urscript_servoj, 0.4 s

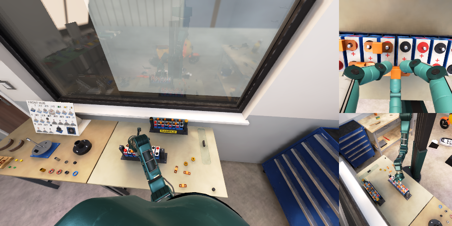R joints -62 14 101 16 -73 149, 282 413 1001, 12 7 -99, 3 -100 -7, 17, tips 0 -15 152, 14 8 152, -16 9 152. Torso joints 835. Base. Head 34 46. Camera 97 46 1731, 57 39 -72, 56 -83 0
servoj([-1.0753, 0.2476, 1.7555, 0.2839, -1.2781, 2.5927])
rq_move(226)
set_thumb([0.000, -0.015, 0.152])
set_index([0.014, 0.008, 0.152])
set_middle([-0.016, 0.009, 0.152])
set_torso([0.835])
set_base([0.000, 0.000, 0.0000])
set_head([0.5991, 0.8011])

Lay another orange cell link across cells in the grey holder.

servoj([-1.0737, 0.2329, 1.7270, 0.2927, -1.2324, 2.5664])
rq_move(251)
set_thumb([-0.001, -0.008, 0.149])
set_index([0.006, 0.007, 0.149])
set_middle([-0.006, 0.001, 0.146])
set_base([0.000, 0.000, -0.0001])
